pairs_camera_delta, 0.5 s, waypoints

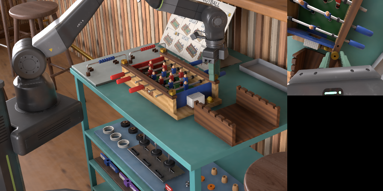R 268 -77 1808, 7 88 46, 54 -42 73, 33. Base. Camera 897, -7 -88 -46

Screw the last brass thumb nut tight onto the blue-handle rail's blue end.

position x=+0 y=+0 z=-1 rotation rx=-2.0 ry=-27.3 rz=-14.1 grip=-33 | base forward=+0 left=+0 turn_left=+0.0
